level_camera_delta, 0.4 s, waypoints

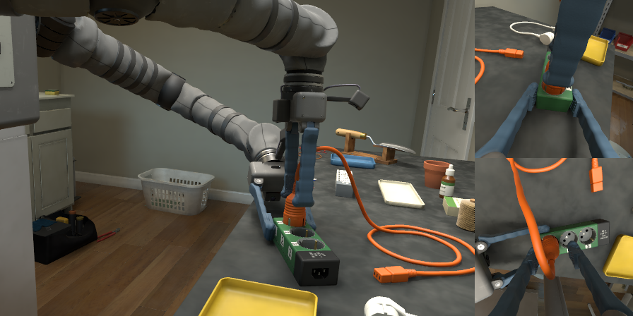R 109 191 629, 1 99 -11, 16 -12 -98, 49. L 104 260 644, 14 41 -90, -99 0 -15, 54. Camera 284, 1 21 98, 100 -6 0

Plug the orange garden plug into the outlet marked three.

R500522499511500501500 L500500500500500500490
